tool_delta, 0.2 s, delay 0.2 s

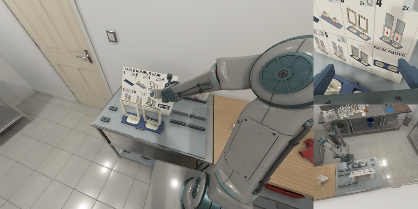R 25 503 516, -22 72 66, 98 16 15, 110. Base. Camera 747, 0 75 66, 100 0 0

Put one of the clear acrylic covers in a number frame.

R456570473472500517501 B500500500
